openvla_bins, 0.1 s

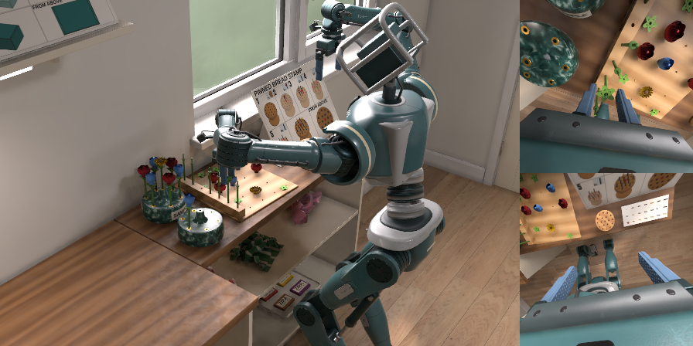R 232 -342 2212, -1 86 51, 61 -40 69, 110. L -103 14 2103, -2 85 52, 47 -46 76, 35. Base. Camera 1229, 1 -86 -51

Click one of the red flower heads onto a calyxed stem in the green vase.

128 128 128 128 128 128 255 128 122 125 128 128 128 82 128 128 128
